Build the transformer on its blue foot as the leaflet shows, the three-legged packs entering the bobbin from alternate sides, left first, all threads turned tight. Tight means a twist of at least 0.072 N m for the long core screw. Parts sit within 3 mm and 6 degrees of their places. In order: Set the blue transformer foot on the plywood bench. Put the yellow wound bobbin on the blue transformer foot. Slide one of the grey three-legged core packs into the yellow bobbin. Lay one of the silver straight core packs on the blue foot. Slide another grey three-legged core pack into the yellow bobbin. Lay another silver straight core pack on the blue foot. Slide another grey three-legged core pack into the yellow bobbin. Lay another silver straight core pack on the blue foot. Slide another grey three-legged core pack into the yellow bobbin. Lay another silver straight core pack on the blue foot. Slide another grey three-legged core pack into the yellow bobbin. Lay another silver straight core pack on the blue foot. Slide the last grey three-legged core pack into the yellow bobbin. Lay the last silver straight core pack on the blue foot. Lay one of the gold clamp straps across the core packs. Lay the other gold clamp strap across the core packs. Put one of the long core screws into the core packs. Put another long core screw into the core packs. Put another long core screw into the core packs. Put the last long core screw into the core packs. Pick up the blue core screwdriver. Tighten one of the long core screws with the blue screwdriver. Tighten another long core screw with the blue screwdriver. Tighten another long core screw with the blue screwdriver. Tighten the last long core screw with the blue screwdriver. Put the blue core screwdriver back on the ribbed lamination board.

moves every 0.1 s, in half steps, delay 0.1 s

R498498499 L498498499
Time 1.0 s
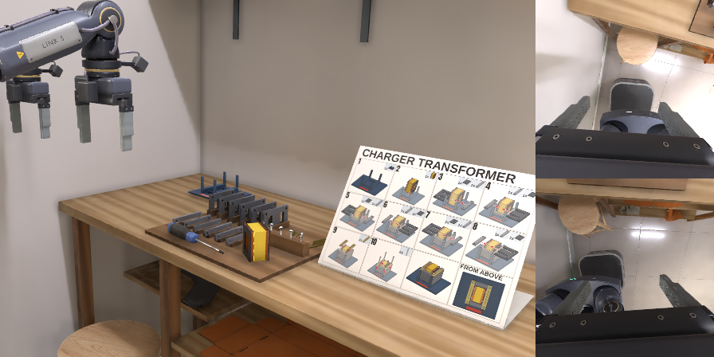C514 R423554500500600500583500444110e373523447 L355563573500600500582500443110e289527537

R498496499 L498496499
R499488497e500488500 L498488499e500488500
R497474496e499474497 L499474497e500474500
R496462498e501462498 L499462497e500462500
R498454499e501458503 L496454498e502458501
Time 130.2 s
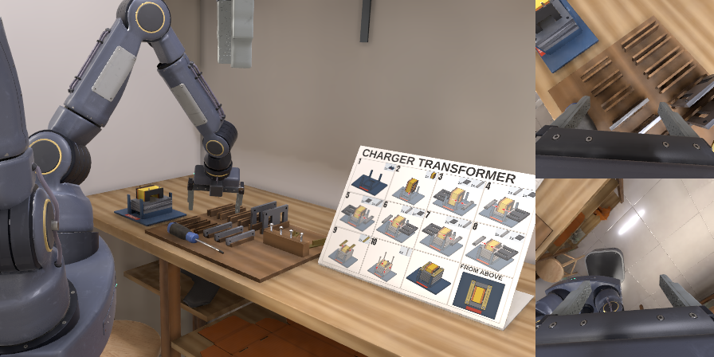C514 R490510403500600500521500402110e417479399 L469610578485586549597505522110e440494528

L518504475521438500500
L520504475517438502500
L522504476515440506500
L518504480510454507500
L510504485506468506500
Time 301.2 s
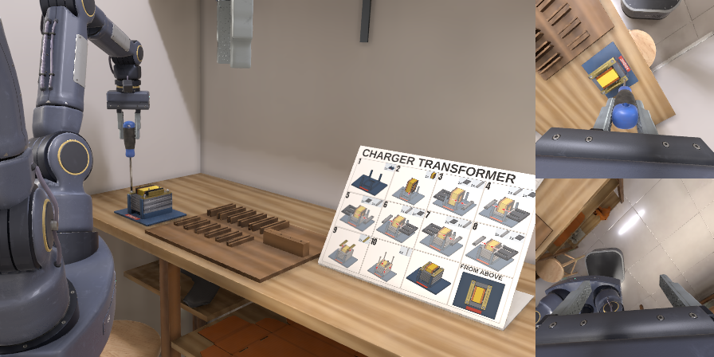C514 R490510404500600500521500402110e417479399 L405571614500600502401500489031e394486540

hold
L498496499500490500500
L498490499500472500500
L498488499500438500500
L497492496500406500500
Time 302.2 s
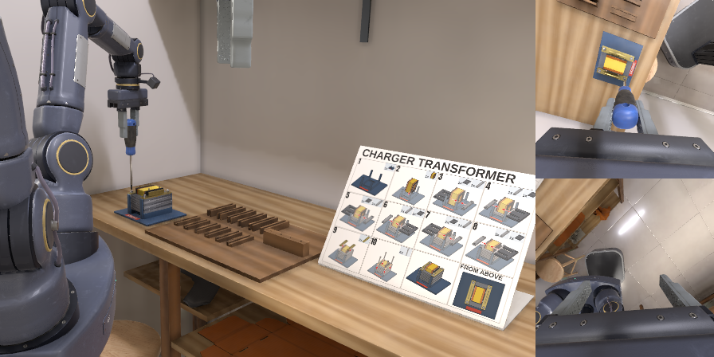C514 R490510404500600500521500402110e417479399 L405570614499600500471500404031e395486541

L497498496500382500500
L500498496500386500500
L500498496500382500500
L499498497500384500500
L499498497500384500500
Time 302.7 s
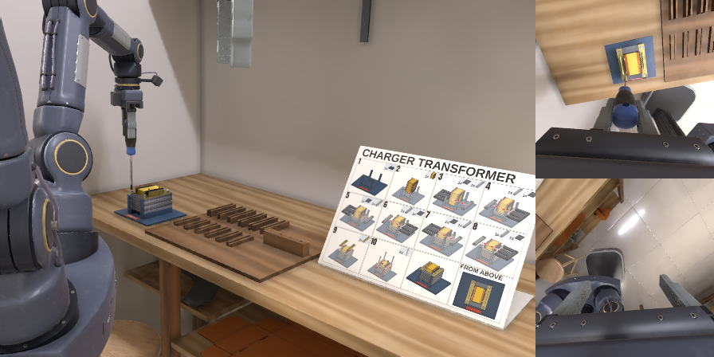C514 R490510404500600500521500402110e417479399 L405569614499600499570500429031e395486541

L499498497500384500500
L501498498501382498500
L501498498501384498500
L501498498500384500500
L501498498500386500500
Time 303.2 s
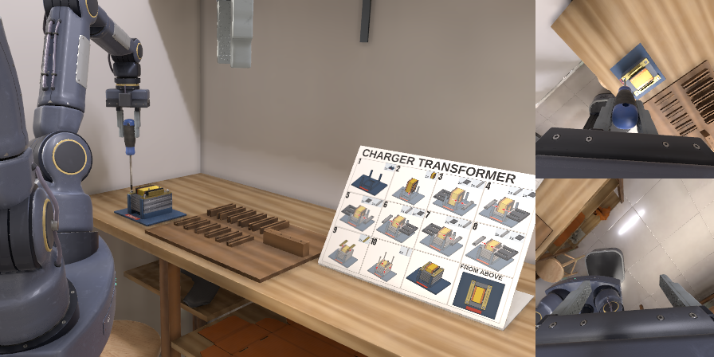C514 R490510404500600500521500402110e417479399 L405569614501600499596500526031e396486541

L500498500500384500500
L500498500501384498500
L500498500501382498500
L498498499500386500500
L498498499500392500500
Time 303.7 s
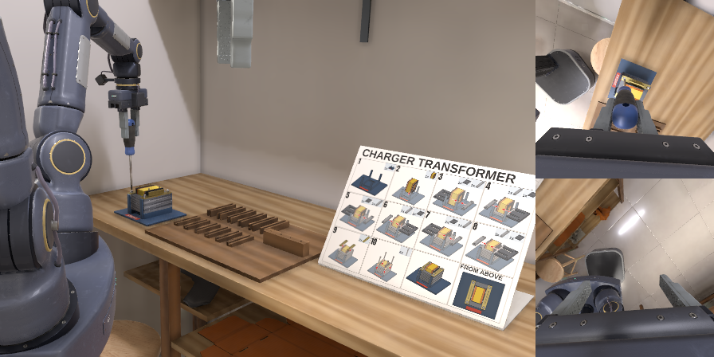C514 R490510404500600500521500402110e417479399 L406570614502600500524499597031e396486540

L498506499500430500500e512500499
L498512499500482500500
L501508498500544500500
L497504496500592500500
L497504496500614500500
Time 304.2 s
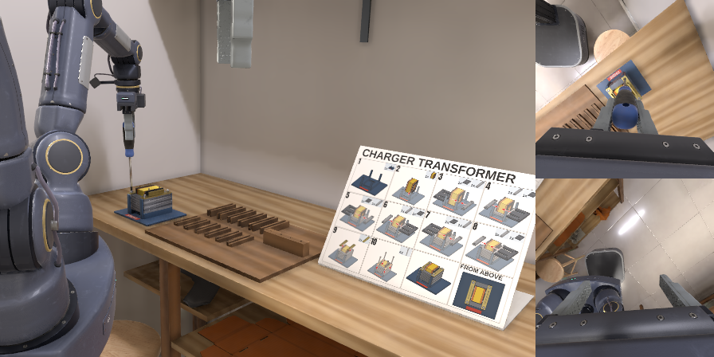C514 R490510403500600500521500402110e417479399 L406571614501600500506500600031e398486541

L497504496500618500500
L497504496500620500500
L497504496500622500500
L498504499500622500500
L498504499500622500500
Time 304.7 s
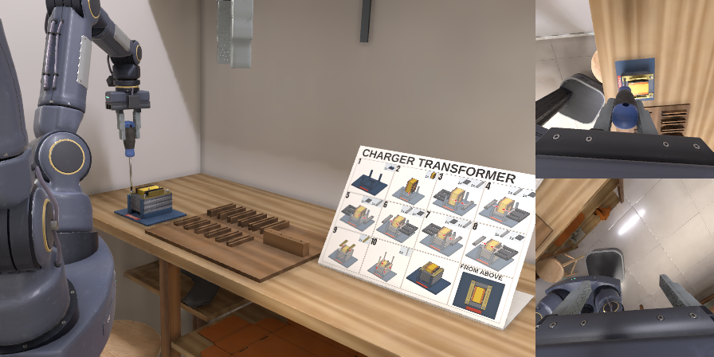C514 R490510403500600500521500402110e417479399 L405571613501600499591499542031e397486541

L498504499500620500500
L496504498500620500500
L498504499500620500500
L498504499500622500500
L498504499500622500500
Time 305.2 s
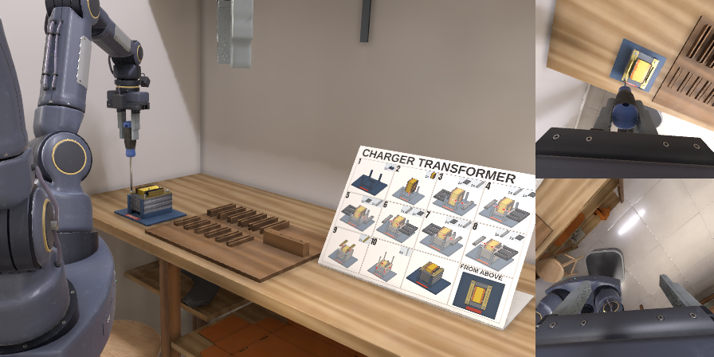C514 R490510404500600500521500402110e417479399 L405571614499600499579500439031e396486541

L498504499500620500500
L498504499500622500500
L498504499500620500500
L498504499500622500500
L500504500500622500500
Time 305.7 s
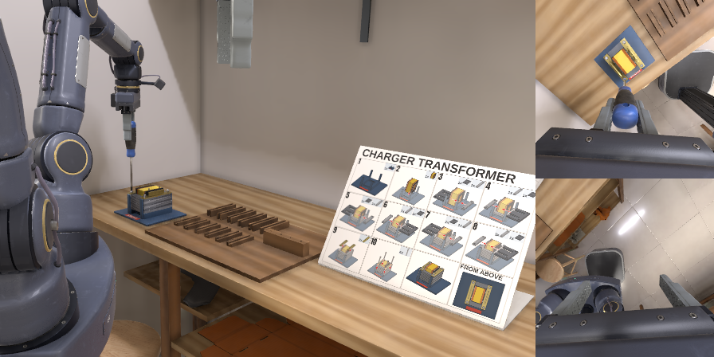C514 R490510404500600500521500402110e417479399 L405571614498600500484500401031e395486541

L500504500498622499500
L500504500500622500500
L501504498500622500500
L501504498500614500500
L500504500500572500500
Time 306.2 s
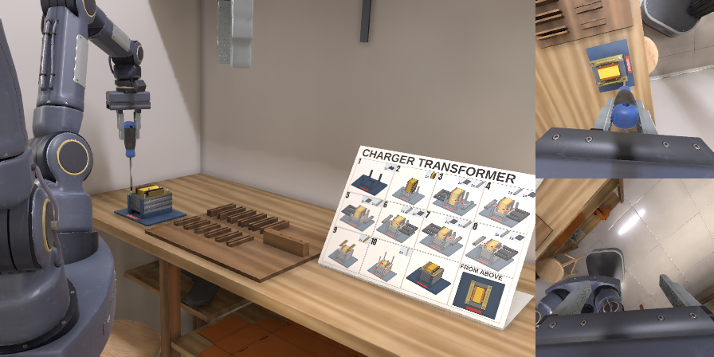C514 R490510403500600500521500402110e417479399 L405571614499600502405500468031e394486541

L498504499500530500500
hold
hold
L499496497500490500500
L498490499500472500500
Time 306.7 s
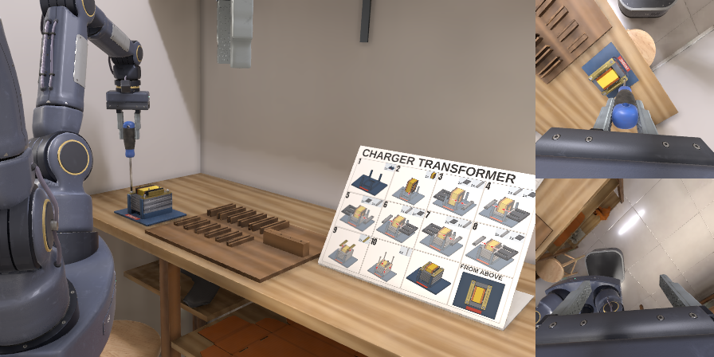C514 R490510404500600500521500402110e417479399 L405571614500600502401500489031e394486540

L498488499500438500500
L497492496498404499500
L497496496498388499500
L497498496500384500500
L499498497500382500500
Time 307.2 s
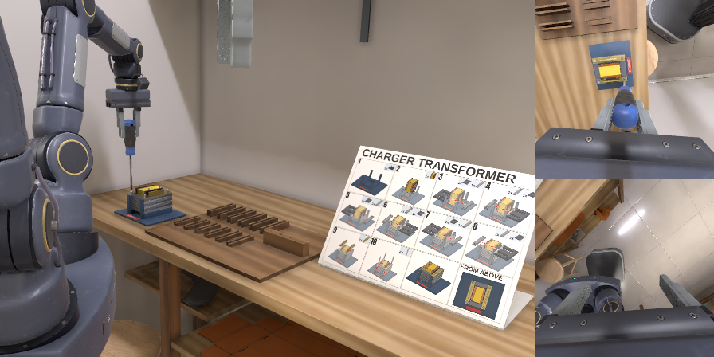C514 R490510404500600500521500402110e417479399 L405570614499600501434500425031e394486540

L497498496500382500500
L497498496500382500500
L500498496500384500500
L500498496500382500500
L499498497498384499500
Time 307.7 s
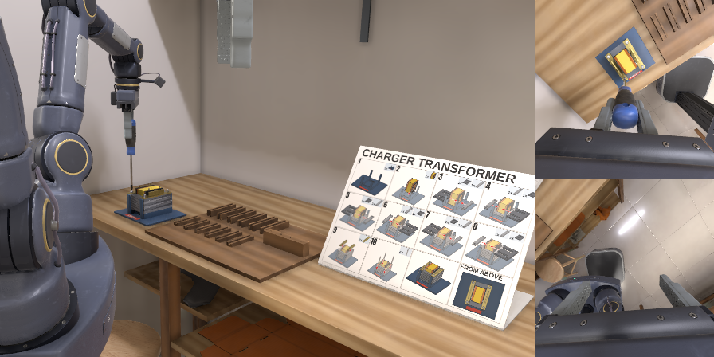C514 R490510404500600500521500402110e417479399 L405570614499600499534500406031e395486541

L499498497498386499500
L499498497500382500500
L501498498500384500500
L501498498500386500500
L501498498500384500500
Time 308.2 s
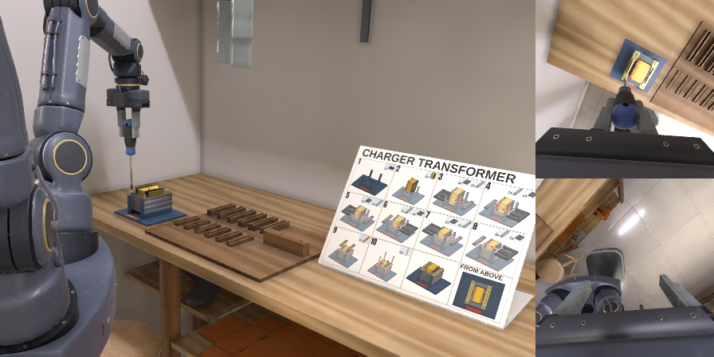C514 R490510404500600500521500402110e417479399 L405570614500600498599499484031e396486541

L501498498500384500500
L501498498500382500500
L500498500500384500500
L498498499500386500500
L498498499500384500500
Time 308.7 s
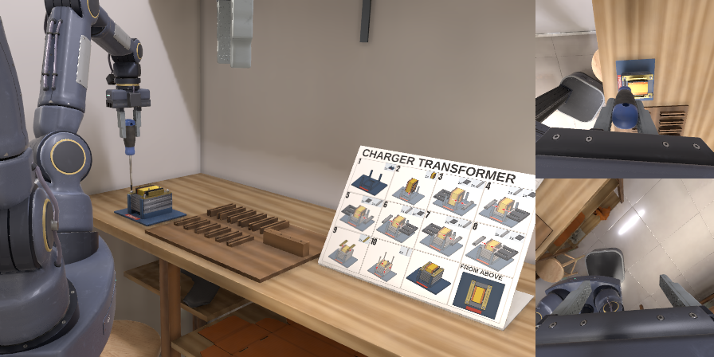C514 R490510404500600500521500402110e417479399 L406570614501600499562500578031e396486541

L498498499502382501500
L500500500502394501500
L498506499500430500500
L499512497501482498500
L499508497500544500500
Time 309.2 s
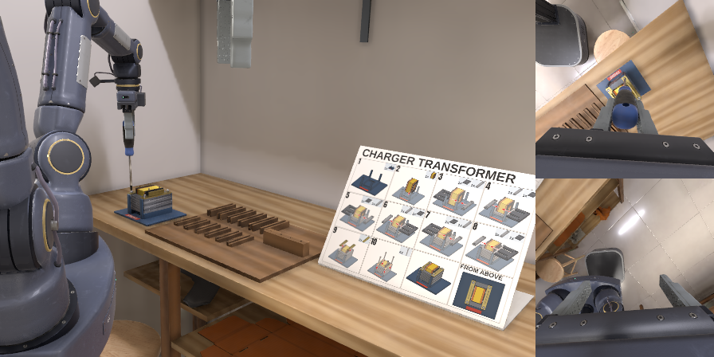C514 R490510404500600500521500402110e417479399 L406571614501600500484500599031e397486540

L497504496500592500500
L497504496500614500500
L497504496500620500500
L498504499500620500500
L498504499500620500500
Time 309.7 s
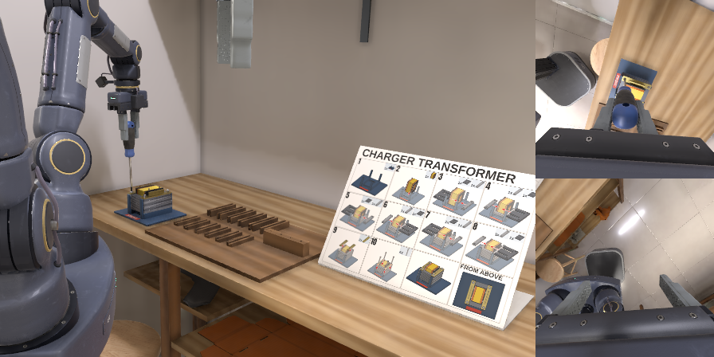C514 R490510403500600500521500402110e417479399 L405571614502600500564499576031e396486541

L498504499500622500500
L496504498502620501500
L498504499502622501500
L498504499500620500500
L498504499500620500500
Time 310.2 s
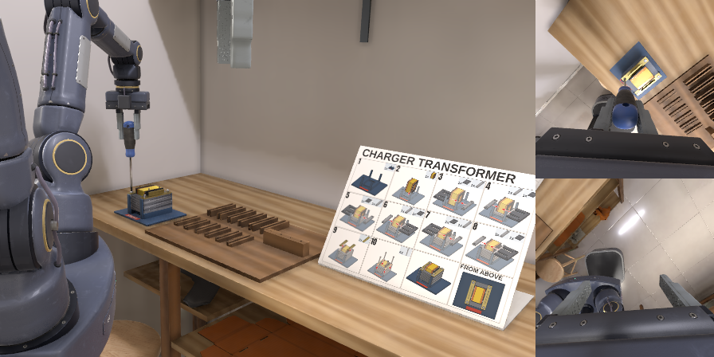C514 R490510403500600500521500402110e417479399 L405571613500600499598500479031e396486541

L498504499500622500500
L498504499500622500500
L498504499500622500500
L498504499500620500500
L500504500500622500500
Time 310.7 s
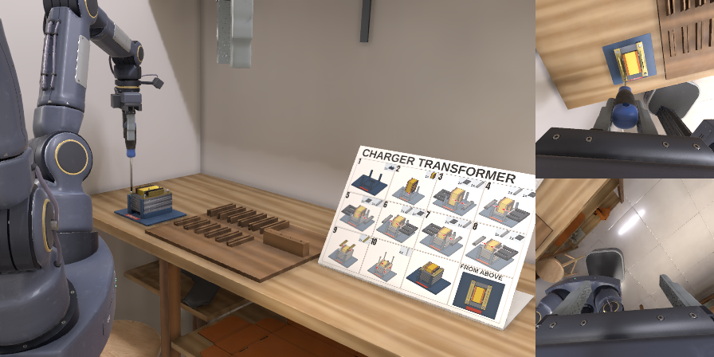C514 R490510404500600500521500402110e417479399 L405571614499600500527500404031e395486541

L500504500500622500500
L500504500500622500500
L500504500500622500500
L500504500500622500500
L500504500500620500500
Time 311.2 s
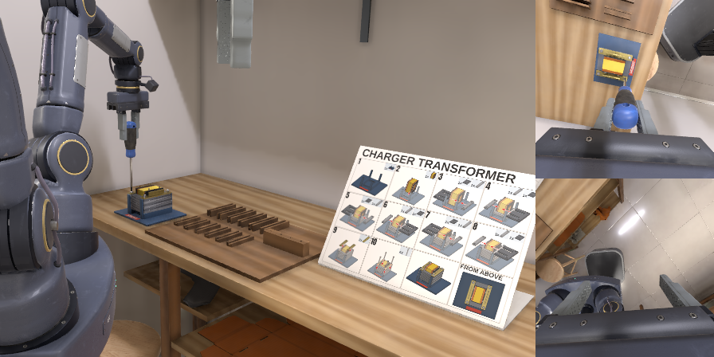C514 R490510403500600500521500402110e417479399 L405571614499600501427500432031e394486541

L501504498500612500500
L501504498500572500500
hold
hold
hold
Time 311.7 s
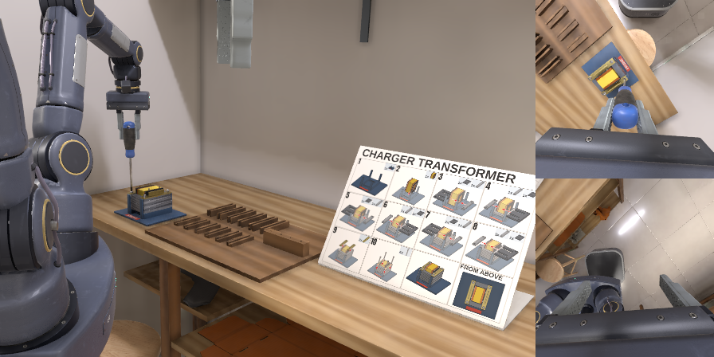C514 R490510404500600500521500402110e417479399 L405571614500600502401500489031e394486540

L498496499500492500500
L498488499498474499500
L498488499498438499500
L497494496500404500500
L497498496499388502500
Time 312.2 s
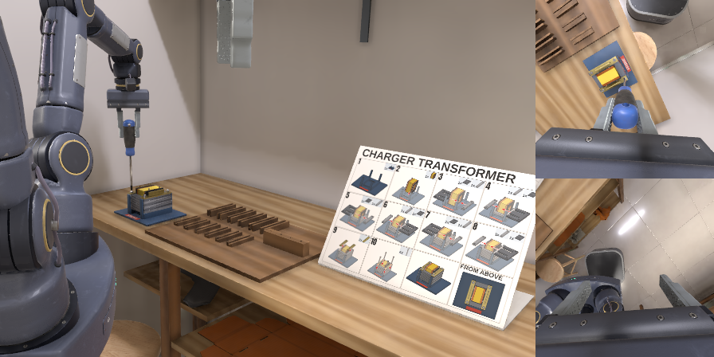C514 R490510404500600500521500402110e417479399 L405570614500600501409500458031e394486540

L497498496500384500500
L499498497500384500500
L497498496500384500500
L499498497500384500500
L500498496500384500500
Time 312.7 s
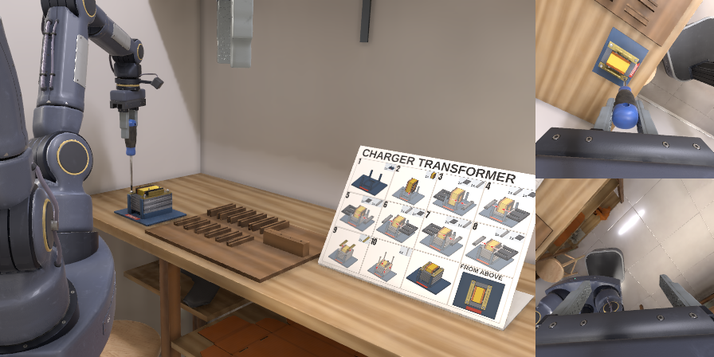C514 R490510404500600500521500402110e417479399 L405570614498600500492500400031e395486541

L500498496500384500500
L497498496500384500500
L499498497500384500500
L499498497500384500500
L502498496500382500500
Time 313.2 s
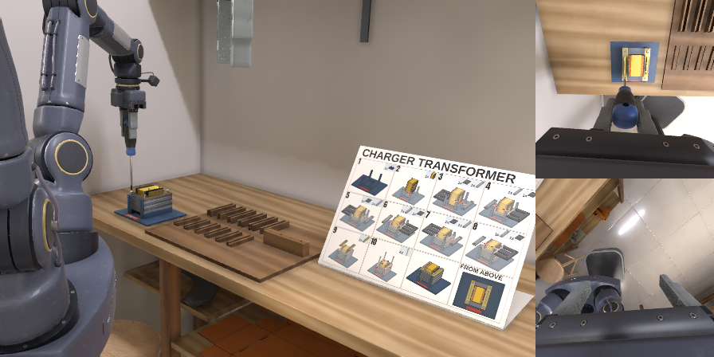C514 R490510404500600500521500402110e417479399 L405570614499600499583500444031e395486541

L502498496501382498500
L501498498501382498500
L500496500500386500500
L500498500500386500500
L500498500500382500500
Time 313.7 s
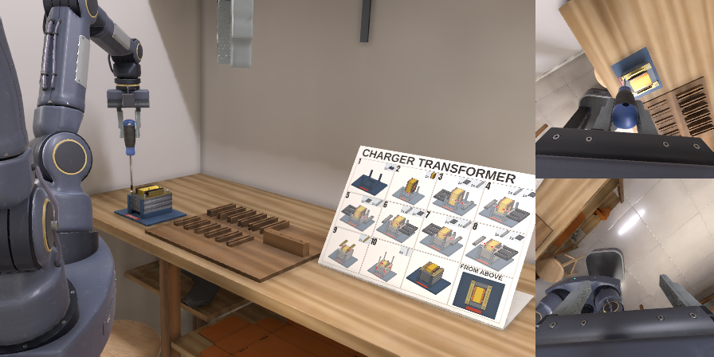C514 R490510404500600500521500402110e417479399 L405570614501600499589500545031e396486541

L499498497500382500500
L498498499500382500500
L498498499501384498500
L500500500501394498500
L498506499500432500500
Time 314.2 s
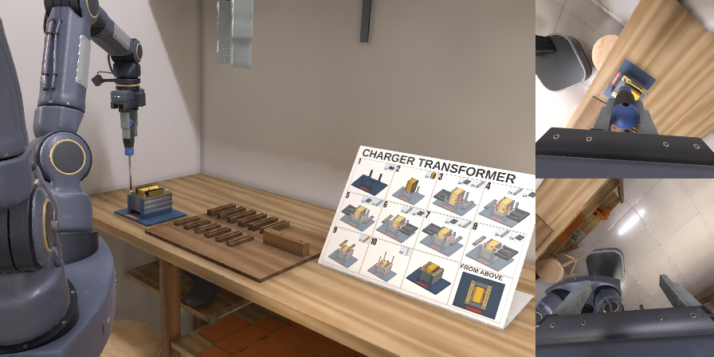C514 R490510404500600500521500402110e417479399 L405570614502600500503500600031e396486540

L498512499500482500500
L499508497502544501500
L499504497502592501500
L499504497500614500500
L498504499500618500500
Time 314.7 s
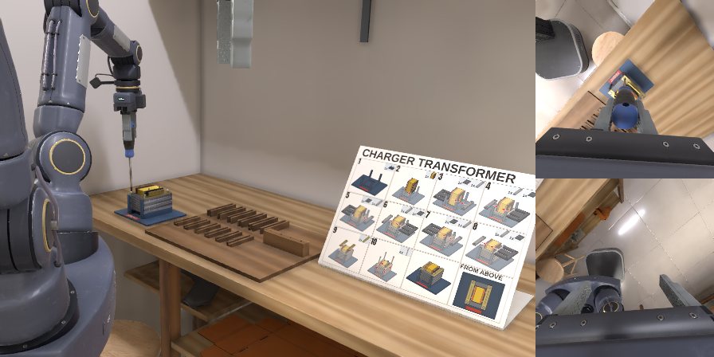C514 R490510403500600500521500402110e417479399 L406571614502600500526499597031e396486541

L497504496500622500500
L496504498500620500500
L496504498500622500500
L498504499500620500500
L498504499502620501500
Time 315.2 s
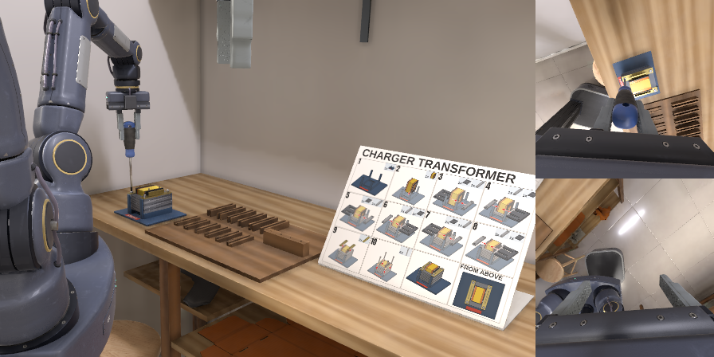C514 R490510404500600500521500402110e417479399 L405571614501600498597499522031e396486541

L498504499502622501500
L498504499500618500500
L498504499500622500500
L498504499500622500500
L498504499500622500500
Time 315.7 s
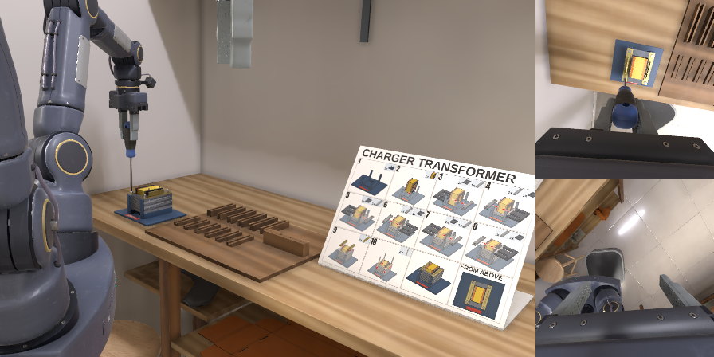C514 R490510404500600500521500402110e417479399 L405571614499600499565500424031e395486541

L499504502500622500500
L499504502498622499500
L500504500500622500500
L501504498500620500500
L500504500500624500500
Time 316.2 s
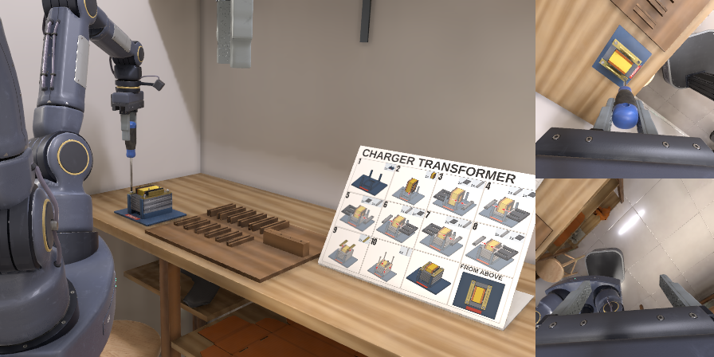C514 R490510404500600500521500402110e417479399 L405571614498600501463500407031e394486541

L500504500498620499500
L500504500498622499500
L501504498500612500500
L499504497500576500500
L499504497500528500500
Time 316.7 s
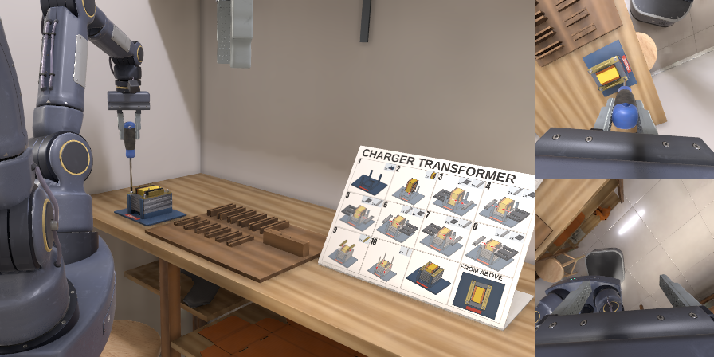C514 R490510404500600500521500402110e417479399 L405571614499600502401500484031e394486541

hold
hold
L499496497500490500500
L496488498500474500500
L496488498498438499500
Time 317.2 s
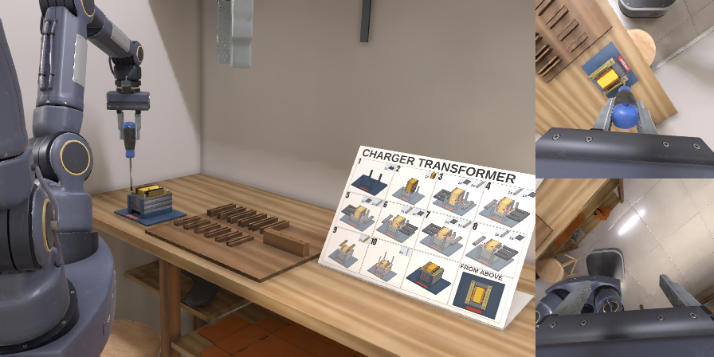C514 R490510404500600500521500402110e417479399 L405571614499600502401500484031e393486540

L497494496498404499500
L499498497500386500500
L499498497500386500500
L497498496500384500500
L497498496500384500500
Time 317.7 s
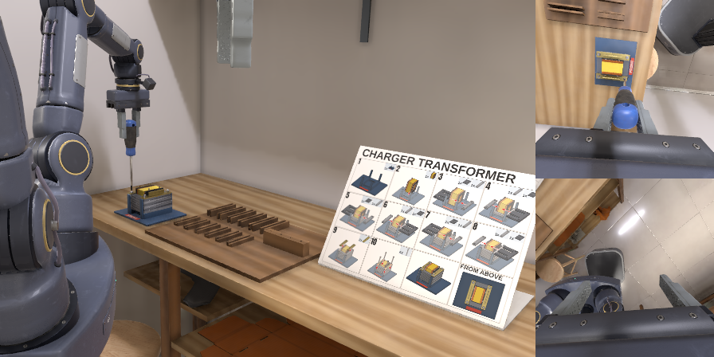C514 R490510404500600500521500402110e417479399 L405570614499600500451500413031e394486541

L497498496500382500500
L499498497500386500500
L499498497500386500500
L500498496500384500500
L500498496500384500500
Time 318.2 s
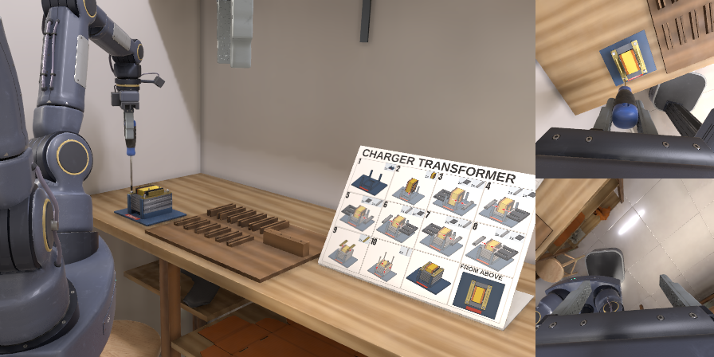C514 R490510404500600500521500402110e417479399 L405570614499600499553500415031e395486541

L499498497500384500500
L501498498500382500500
L501498498500384500500
L501498498501384498500
L501498498501386498500
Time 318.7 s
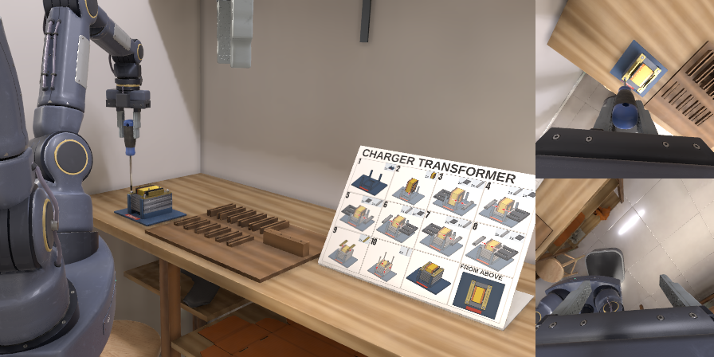C514 R490510404500600500521500402110e417479399 L405570614500600498600500506031e395486541

L499496497500384500500
L501498498500384500500
L500498500500384500500
L498498499500386500500
L498498499500384500500
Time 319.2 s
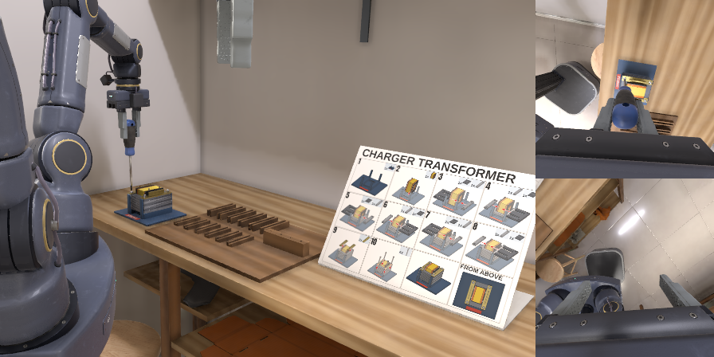C514 R490510404500600500521500402110e417479399 L406570614501600499544500590031e396486540

L498500499501394498500
L500506500503430499500
L500510500502482501500
L498508499500540500500
L496504498500586500500
